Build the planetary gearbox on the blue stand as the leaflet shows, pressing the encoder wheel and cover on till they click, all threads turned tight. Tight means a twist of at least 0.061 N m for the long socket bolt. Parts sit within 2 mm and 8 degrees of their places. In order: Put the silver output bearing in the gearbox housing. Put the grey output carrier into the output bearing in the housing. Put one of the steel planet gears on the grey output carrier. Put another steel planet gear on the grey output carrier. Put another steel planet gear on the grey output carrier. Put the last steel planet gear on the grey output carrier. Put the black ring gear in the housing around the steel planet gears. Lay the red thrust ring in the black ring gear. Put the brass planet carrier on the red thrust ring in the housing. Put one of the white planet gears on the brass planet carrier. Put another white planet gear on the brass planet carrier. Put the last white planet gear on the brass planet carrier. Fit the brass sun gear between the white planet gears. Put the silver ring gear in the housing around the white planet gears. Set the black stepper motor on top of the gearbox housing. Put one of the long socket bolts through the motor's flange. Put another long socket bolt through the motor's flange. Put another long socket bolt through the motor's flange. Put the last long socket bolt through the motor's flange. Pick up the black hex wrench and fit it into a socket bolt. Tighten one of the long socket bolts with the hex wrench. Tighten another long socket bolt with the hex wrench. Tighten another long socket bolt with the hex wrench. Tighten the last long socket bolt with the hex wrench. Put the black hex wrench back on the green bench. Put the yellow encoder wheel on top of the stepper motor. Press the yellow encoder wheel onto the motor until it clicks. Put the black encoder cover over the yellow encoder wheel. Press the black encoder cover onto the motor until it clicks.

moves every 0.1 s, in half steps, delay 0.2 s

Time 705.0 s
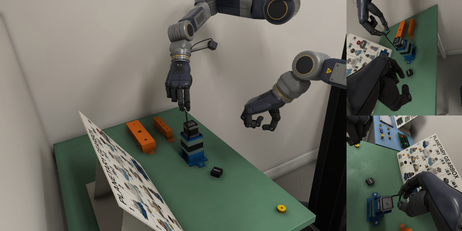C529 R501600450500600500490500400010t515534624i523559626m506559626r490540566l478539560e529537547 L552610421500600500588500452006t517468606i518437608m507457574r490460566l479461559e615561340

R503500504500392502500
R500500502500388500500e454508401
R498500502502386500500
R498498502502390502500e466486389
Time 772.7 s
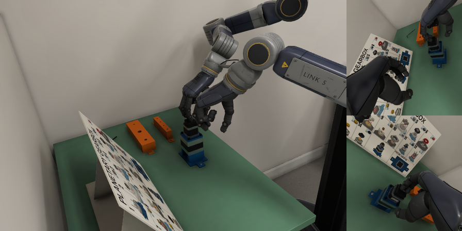C529 R510611454499600500409499459044t515518624i524576626m506577626r490540566l479539560e538564545 L519594404500600500588500452030t515476624i524430625m506431625r490460566l479460560e597567342

R473496485i499498499m500497499e488488482
R480508492m500496499e493498487
R491518498
R498522500
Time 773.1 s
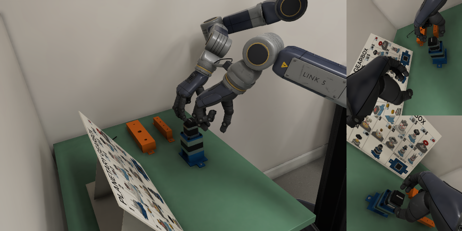C529 R505609451500600500409500459045t515518624i524578626m506579626r490540566l479539560e536561541 L519593404500600500588500452030t515476624i524430625m506431625r490460566l479460560e597567342

R502520502
R502512502
hold
hold
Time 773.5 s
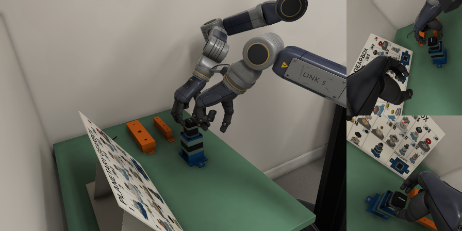C529 R504614451500600501409501459044t515518624i524576625m506576625r490540566l479539560e536564541 L519593404500600500588500452030t515476624i524430625m506431625r490460566l479460560e597567342

Rt500504500i500496500m500495500
Rt500505500i500495500
Rm500495500
Rt500504500i500495500m500495500
Rt500504500i500496500m500495500
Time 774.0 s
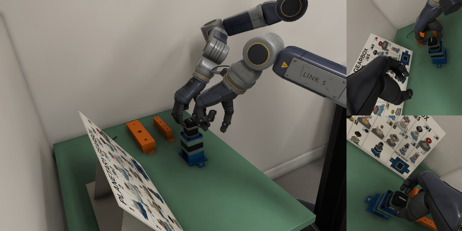C529 R504614451500600500409500459037t515520624i524573625m506573625r490540566l479539560e536564541 L519594404500600500588500452030t515476624i524430625m506431625r490460566l479460560e597567342

Rt500504500i500496500m500495500
Rt500505500i500496500m500494500
Rt500500499i500496500m500500499
Ri500495500
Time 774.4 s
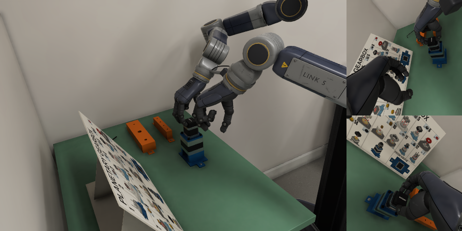C529 R504614451500600500409500459028t515524625i524568625m506568626r490540566l479539560e536564541 L519594404500600500588500452030t515476624i524430625m506431625r490460566l479460560e597567342

Rt500499500i500495500
Rt500503500i499499500m500498500
Rt501507499i499499499m500496499r500500498l500501498
Ri499499499m500496499r500500497l501500497
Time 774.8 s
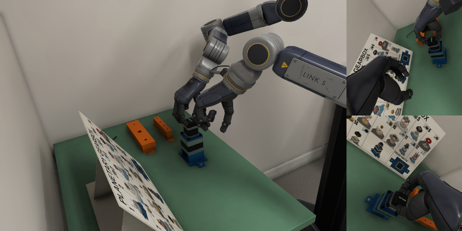C529 R503614451500600500409500459027t515524624i524564626m506567625r490540566l479539560e536564541 L519594404500600500588500452030t515476624i524430625m506431625r490460566l479460560e597567342

Rt500506499i500498499m500497499r500500497l501500497
Rr500500497l501500498
Rt500505499r500500497l501501498
Rr500500497l500501498
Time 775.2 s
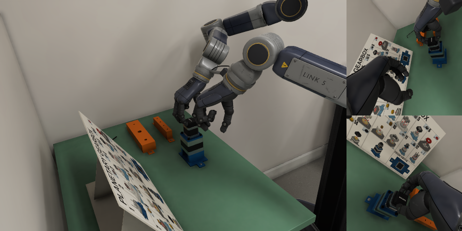C529 R504614451500600500409500459023t515527624i524565625m506566625r490540563l479539557e536564541 L519594404500600500588500452030t515476624i524430625m506431625r490460566l479460560e597567342

Rt500501500i500500501m500500501r500500501l501500500
R502498502t500499500i500496500r500500505l500499504
R502496502i500495500
Ri500494499l500500503
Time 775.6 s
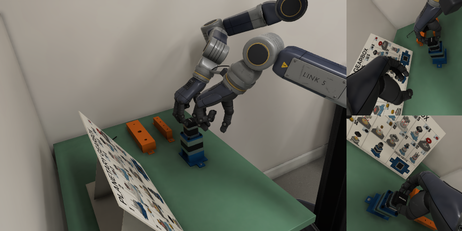C529 R504614451500600500409500459023t515527624i524565625m506566625r490540561l479540555e536564541 L519594404500600500588500452030t515476624i524430625m506431625r490460566l479460560e597567342

R502496502t500504500i499497499m500497499
Rt501507499m500496499r500500498l500501498
Rr500500497
R502496502i499495499l501500497
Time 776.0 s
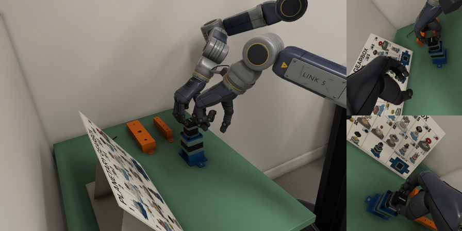C529 R503614451500600500409500459024t515526624i524564626m506566626r490540566l479539559e536564541 L519594404500600500588500452030t515476624i524430625m506431625r490460566l479460560e597567342

Rr500500497l501500498
Rt500506499i499495499
Rt500503499i500497499m500498499r500500499
Rt500501500i500500499m500501500r500500502l499500501
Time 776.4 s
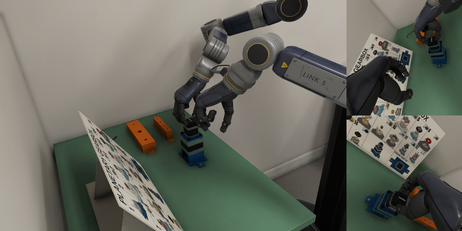C529 R504614451500600501409500459025t515526625i524565626m507567626r490540562l479539556e536564541 L519594404500600500588500452030t515476624i524430625m506431625r490460566l479460560e597567342

Rt500499500i500501500m500502500
Rt500498500i500503500m500503500r500500501l500500501
Rt500497500i500504500m500504500
Rt500494499i500508499m500507499r500500501l501500501
Rt500496499m500505499r500500502l500500502
Rt500498500i499504500
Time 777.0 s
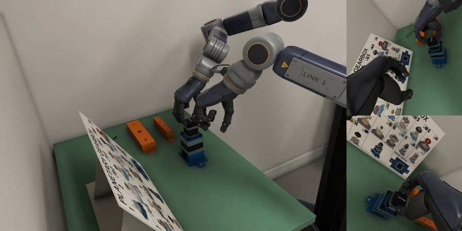C529 R504613451500600500409500459032t515523625i524569626m507570626r491540563l479540557e536564541 L519593404500600500588500452030t515476624i524430625m506431625r490460566l479460560e597567342

Ri499500500r500500502
Ri500499500m500499500l500500501
hold
hold
R502488502t501495500i500506500m500506500
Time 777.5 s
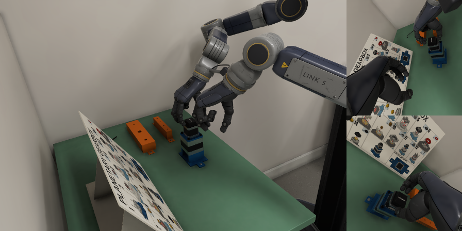C529 R504613451500600500409500459041t514519625i524575626m507575625r491540566l478540559e536564541 L519594404500600500588500452030t515476624i524430625m506431625r490460566l479460560e597567342

R502478502t501486500i500514500m500514500
R503472504t500481500i500519500m500519500
R505468507
R508458519e501478516
